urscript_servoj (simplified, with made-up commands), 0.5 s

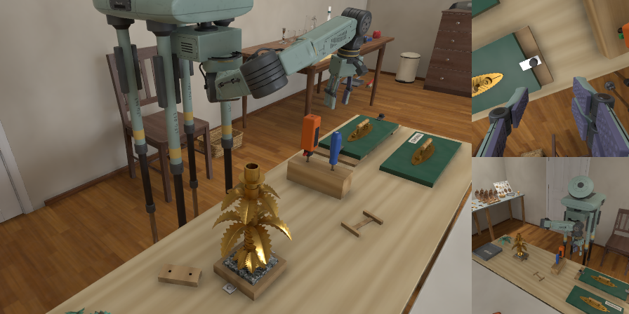R joints 34 108 -67 114 -58 99 110, 557 195 996, -10 6 -99, -40 -92 -1, 52. Torso joints 607. Base. Camera 1016 -814 1367, -59 65 -48, 75 67 -1
servoj([0.5998, 1.8822, -1.1779, 1.9819, -1.0105, 1.7324, 1.9269])
rq_move(146)
set_torso([0.607])
set_base([0.000, 0.000, 0.0000])

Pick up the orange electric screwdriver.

servoj([0.8962, 1.9065, -1.0114, 2.0529, -0.9596, 1.8691, 1.3846])
rq_move(116)
set_torso([0.606])
